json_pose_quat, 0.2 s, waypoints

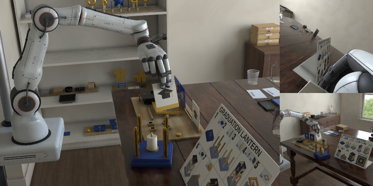R 649 -62 250, 13 -31 -94, 16 -93 33, 0, tips 22 57 177, 34 78 178, 9 78 178, -15 60 80, -31 60 73. Base. Camera 405 -1478 778, 9 93 -37, 99 -12 -4
{"arm": {"position": [0.649, -0.062, 0.250], "rotation": [0.166, 0.981, 0.091, 0.053], "gripper": 0.000, "thumb": [0.022, 0.057, 0.177], "index": [0.034, 0.078, 0.178], "middle": [0.009, 0.078, 0.178], "ring": [-0.015, 0.060, 0.080], "little": [-0.031, 0.060, 0.073]}, "base": [0.000, 0.000, 0.000]}

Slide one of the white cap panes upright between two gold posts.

{"arm": {"position": [0.634, -0.079, 0.260], "rotation": [0.192, 0.981, 0.018, 0.025], "thumb": [0.023, 0.065, 0.174], "index": [0.033, 0.073, 0.176], "middle": [0.009, 0.074, 0.176], "ring": [-0.015, 0.060, 0.079], "little": [-0.031, 0.059, 0.073]}}
